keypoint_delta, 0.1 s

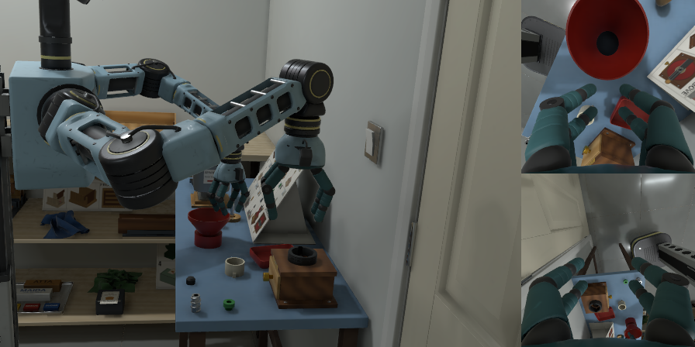R 79 315 924, 0 100 0, -100 0 -4, 62, tips 19 -39 131, 19 39 131, -19 38 131, -19 -39 131. L -62 516 1501, -2 100 2, 74 0 67, 30, tips 19 23 131, 19 -23 131, -19 -23 131, -19 23 131. Base. Camera 653, 2 27 96, 100 -6 0

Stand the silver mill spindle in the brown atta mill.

R500500500496499499505499500t500501500i500499500m500500500r500500500 L495487558502500509479499525t500501499i500500500m500500500r500500500 B500500500
